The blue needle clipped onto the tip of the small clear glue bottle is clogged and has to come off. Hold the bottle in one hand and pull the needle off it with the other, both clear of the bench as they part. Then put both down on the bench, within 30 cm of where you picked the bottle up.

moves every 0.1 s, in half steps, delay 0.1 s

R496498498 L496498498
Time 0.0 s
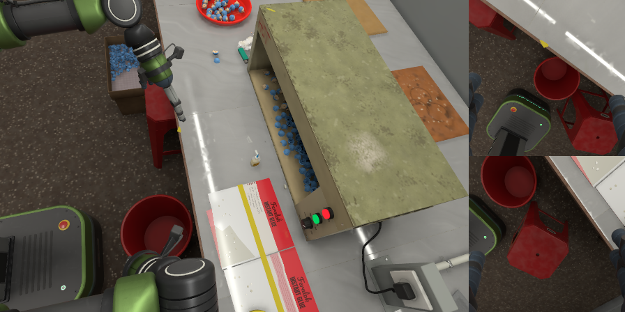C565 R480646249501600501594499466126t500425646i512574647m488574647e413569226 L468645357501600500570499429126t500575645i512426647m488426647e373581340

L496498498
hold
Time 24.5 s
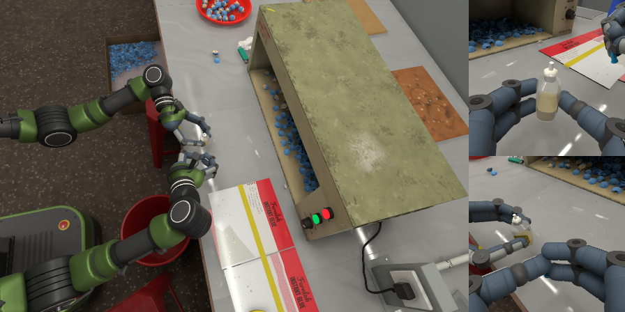C565 R497672327538555574588503452000t500495628i512504630m488507630e416669244 L494681348583530453450501413016t500518644i512485646m488485646e381680352

R510550487470516513500 L500526513
R507556490474514512500 L500526509
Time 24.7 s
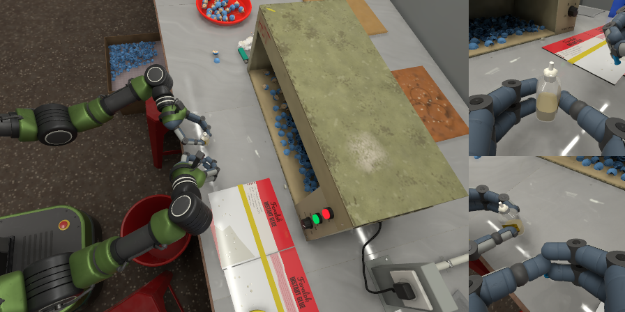C565 R498676326539564566585502448000t500495628i512504630m488507630e417667245 L495683350583531453450502413016t500518644i512485646m488485646e381680352

R505560494481510509500 L500524504
R503560495 L499522502
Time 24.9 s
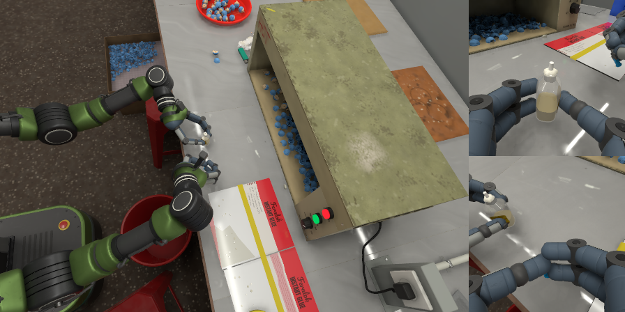C565 R499681325539570560583501444000t500495628i512504630m488507630e417666247 L495686351583531453450502413016t500518644i512485646m488485646e381679353

R500556496 L499520502
R500548496497502501500 L498518499
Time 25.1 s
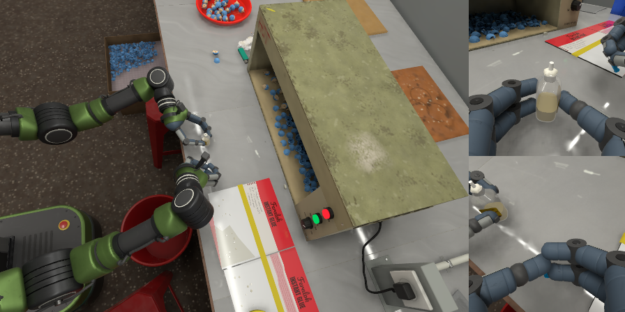C565 R500686325539573556582500442000t500495628i512504630m488507630e416666247 L495688351583531453450502413016t500518644i512485646m488485646e381679353

R499538497 L498514499
R499528497t500514489i500489492m500487492 L499512497
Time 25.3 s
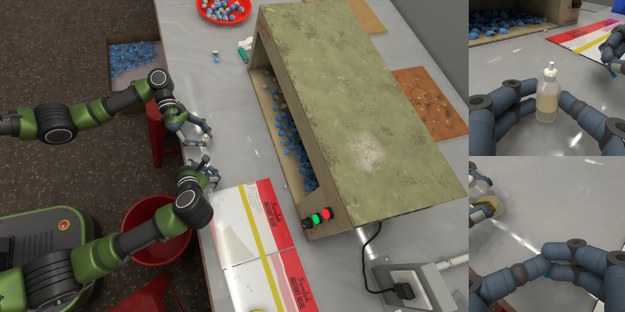C565 R500691325539574555581500442000t500495628i512504630m488507630e416667247 L495689352583531453450502413016t500518644i512485646m488485646e381679353

R498518499t500505497i500496498m500495498 L499510497
Rt500499500i500501500m500501500 L499508497
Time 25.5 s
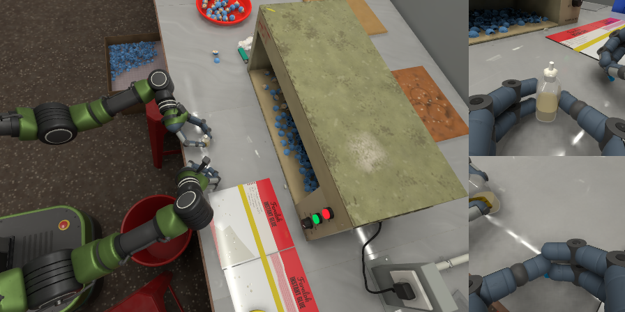C565 R500693325539574555581500442000t500495628i512504630m488507630e416668247 L495690352583531453450502413016t500518644i512485646m488485646e381679353

R496504498t500498500i500502500m500502500
Rt500496500i500504500m500504500
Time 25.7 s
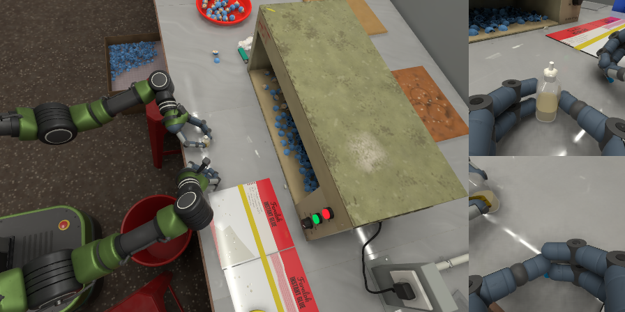C565 R500694325539574555581500442000t500495628i512504630m488507631e416668247 L495691352583531453450502413016t500518644i512485646m488485646e381679353

Rt500495500i500505500m500505500 L496498498
R499498497t500487501i500515500m500512500
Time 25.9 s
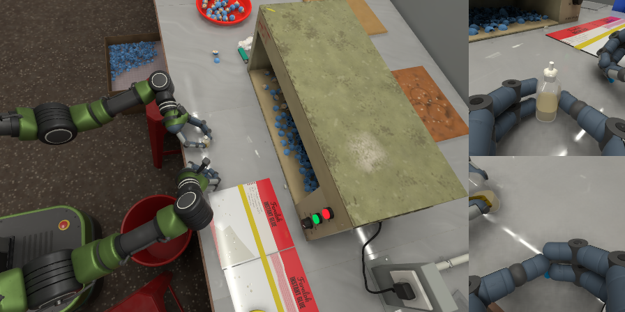C565 R500695325539574554581500442000t500493628i512506630m488509630e415668247 L495692352583531453450502413016t500518644i512485646m488485646e381679353

Rt500485501i500520500m500513500
Rt500488501i500520499
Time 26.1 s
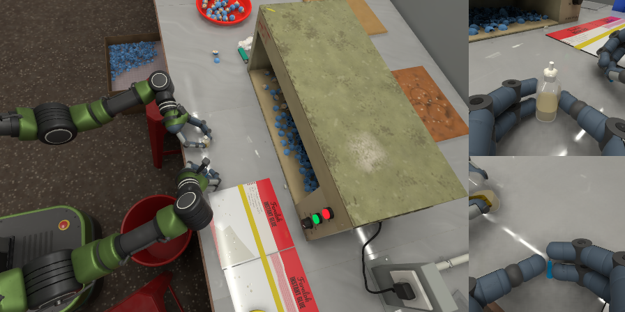C565 R500695325539574554581500442006t500488628i512510630m488513630e415668247 L495692352583531453450502413016t500518644i512485646m488485646e381680353

Ri500508500
Rt500494500i500503500m500505500 Lt500487495i500513494m500513494
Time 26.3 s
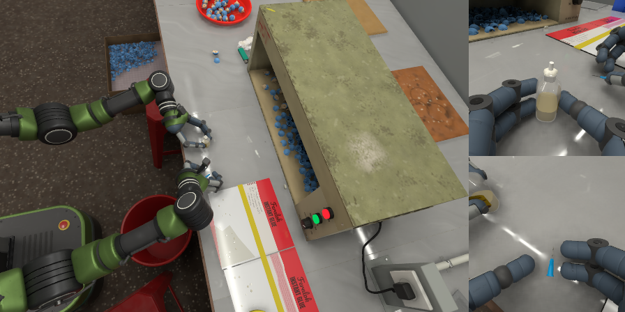C565 R500695325539574554581500442027t500479629i512524630m488521630e416668247 L495692352583531453450502413016t500518644i512485646m488485646e381680353

Rt500494500i500501501m500506500 Lt500499500i500501500m500501500
R495494496 L496498498t500501500i500499500m500499500
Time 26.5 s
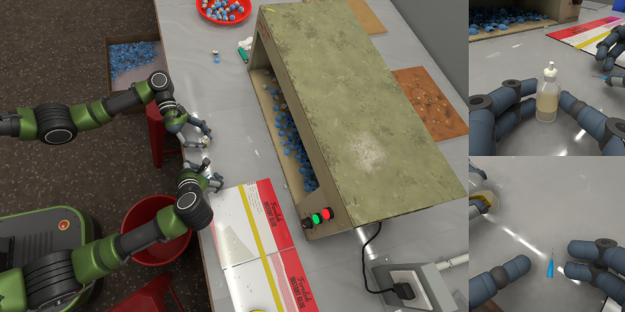C565 R500695325539574555581500442032t500476629i512527630m488523631e416668247 L495692352583531453450502413016t500518644i512485646m488485646e381680353

R494484493m500503500 Lt500502500i500498500m500497500
R490474489 L492496503t500503500i500497500m500497500
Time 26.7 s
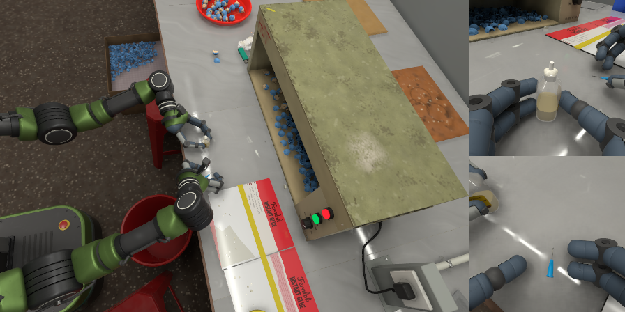C565 R500695325539574555581500442037t500473629i512527630m488526631e415668247 L495692352583531453450502413018t500519645i512484647m488484647e381680353

R488460483 L481490507t500507500i500491500m500491500
R485448480 L466480517t500516500i500483500m500484500
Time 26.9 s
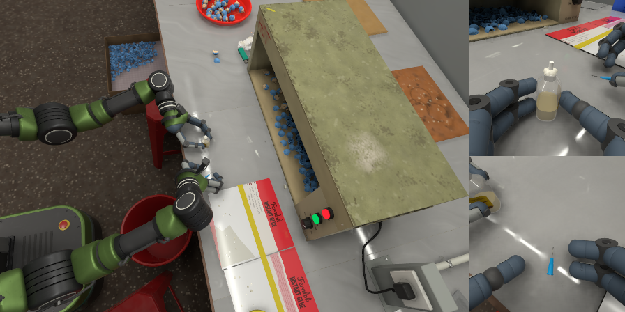C565 R499693324539574554581500442040t500471629i512528631m488528631e415669247 L495692352583531453450502413022t500521645i512482647m488482647e381680353

R484434477 L446466526t500517501i500482500m500482500
R482426476 L433452535
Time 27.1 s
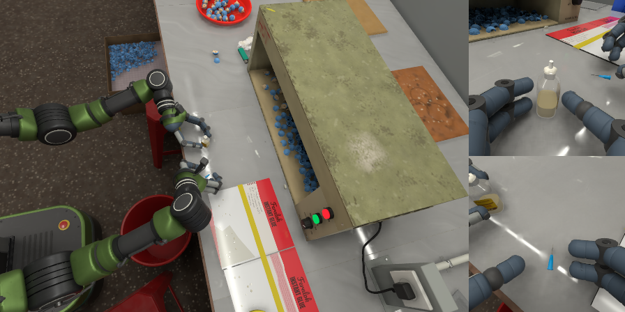C565 R498690323539574554581500442040t500471629i512528631m488528631e415670246 L493691353583531453450502413035t500527645i512475647m488475647e379681353

R482424476 L424438540t500506500
R483432479 L428432537
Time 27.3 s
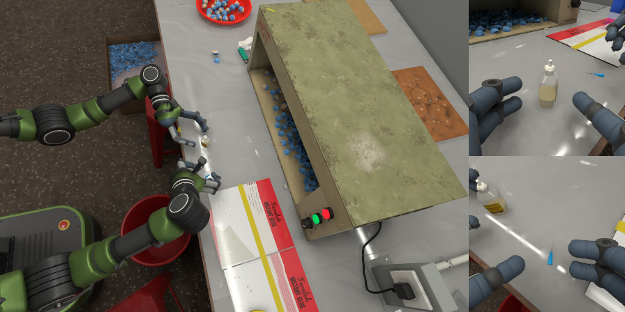C565 R497684321539574555581500442040t500471629i512528631m488528631e415670245 L488688356583531453450502413055t500537646i512465647m488465647e376684354

R488442483 L437436531
R491458487 L455450521
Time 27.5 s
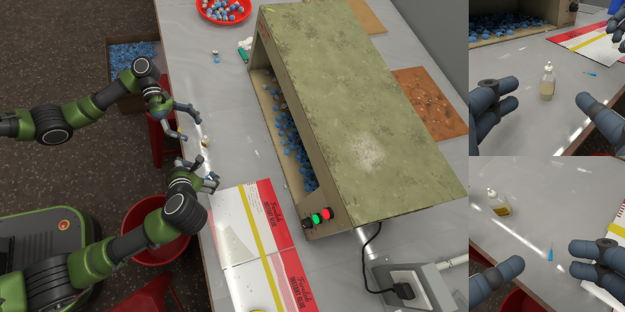C565 R496678319539574554581500442040t500471629i512528631m488528631e416670245 L482682359583531453450502413059t500539645i512463647m488463647e373686356

R495474491 L473470512
hold
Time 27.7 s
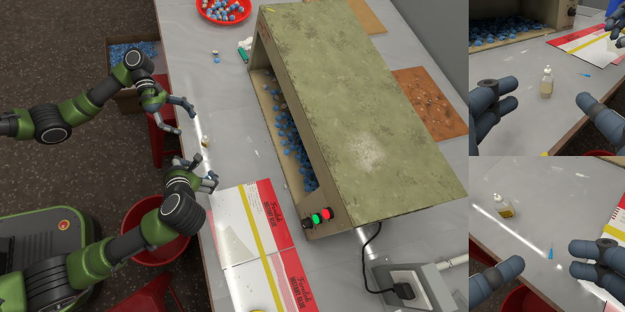C565 R495674318539574554581500442040t500471629i512528631m488528631e416669245 L478678361583531453450502413060t500539645i512462647m488462647e372687357

R499494497 L496494500
hold
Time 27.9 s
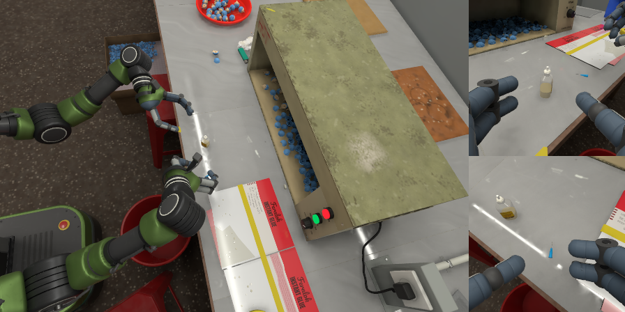C565 R495673318539574554581500442040t500471629i512528631m488528631e416669245 L476677362583531453450502413060t500539645i512462647m488462647e371687357

hold
hold
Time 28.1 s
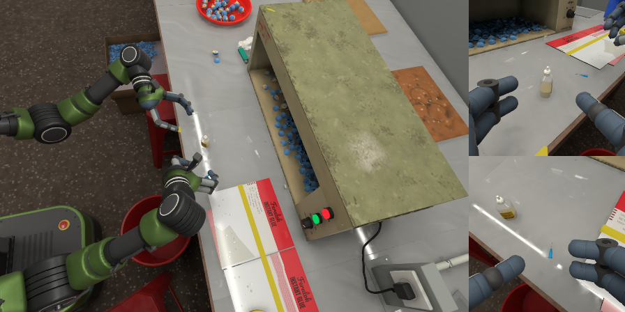C565 R495673318539574554581500442040t500471629i512528631m488528631e416668245 L476676362583531453450502413060t500539645i512462647m488462647e371687358

hold
hold
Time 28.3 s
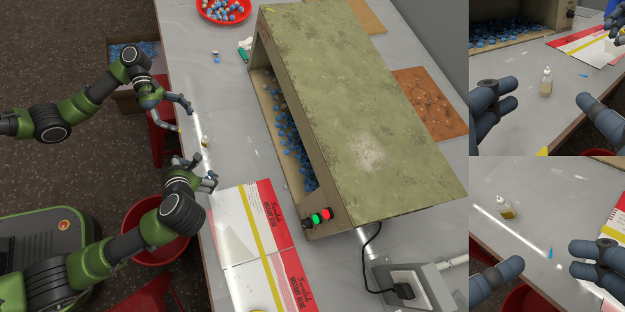C565 R495673318539574554581500442040t500471629i512528631m488528631e416668245 L476676362583531453450502413060t500539645i512462647m488462647e371687358

hold
hold
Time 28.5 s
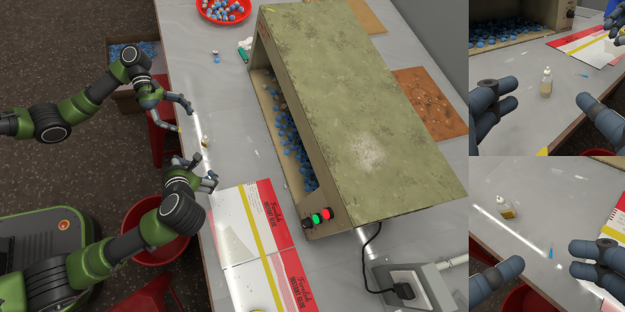C565 R495673318539574554581500442040t500471629i512528631m488528631e416668245 L476676362583531453450502413060t500539645i512462647m488462647e371687358

hold
hold
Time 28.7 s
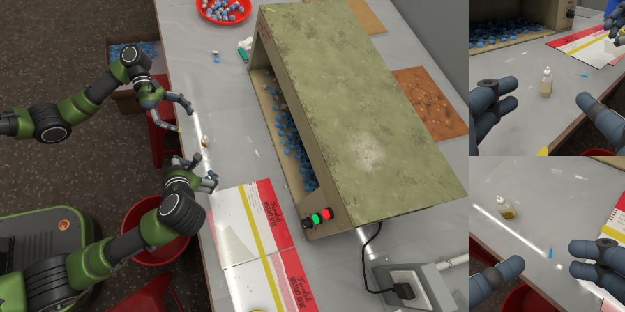C565 R495673318539574554581500442040t500471629i512528631m488528631e416668245 L476676362583531453450502413060t500539645i512462647m488462647e371687358

done
